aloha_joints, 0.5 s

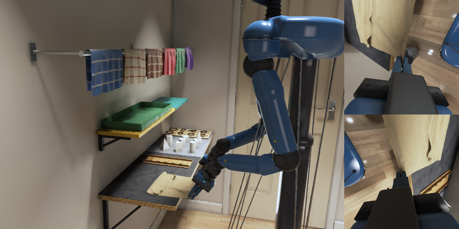R joints -43 -25 106 -26 -58 -36, 339 -89 782, 54 -1 -84, 84 -2 54, 2. L joints -32 -30 108 -21 -51 -49, 334 130 781, 55 -1 -84, -84 1 -55, 8. Torso joints 738. Base. Camera 106 1441 1468, 24 -95 -22, -97 -25 2
[-0.564, -0.517, 1.885, -0.373, -0.894, -0.854, 0.08, -0.751, -0.436, 1.843, -0.460, -1.020, -0.634, 0.02, 0.738, 0.000, 0.000, 0.000]

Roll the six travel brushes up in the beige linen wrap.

[-0.559, -0.524, 1.942, -0.260, -1.042, -0.933, 0.07, -0.731, -0.441, 1.897, -0.323, -1.137, -0.731, 0.00, 0.738, 0.000, 0.000, 0.000]
